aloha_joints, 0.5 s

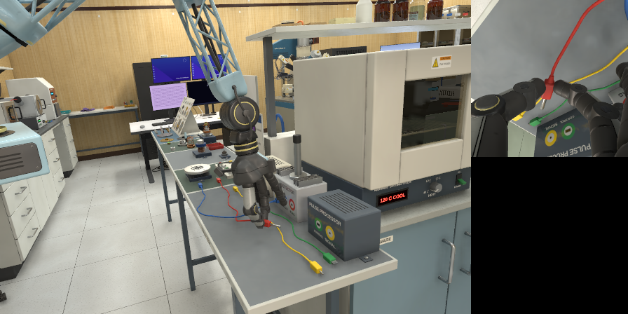R joints 17 47 -8 116 -3 11 -46, 602 -262 928, 6 -14 -99, 89 46 -1, 9, tips 0 -17 175, 30 95 176, 0 15 177, -30 105 172. Torso joints 681. Camera 99 -828 1308, 59 76 -27, 78 -62 -8
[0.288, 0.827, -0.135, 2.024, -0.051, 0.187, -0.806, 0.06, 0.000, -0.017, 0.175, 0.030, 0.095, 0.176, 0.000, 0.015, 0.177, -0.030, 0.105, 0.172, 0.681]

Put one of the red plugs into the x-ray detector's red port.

[0.334, 0.800, -0.033, 2.012, -0.205, 0.201, -1.003, 0.00, 0.000, 0.012, 0.159, 0.030, 0.094, 0.176, 0.000, -0.029, 0.149, -0.030, 0.099, 0.175, 0.681]
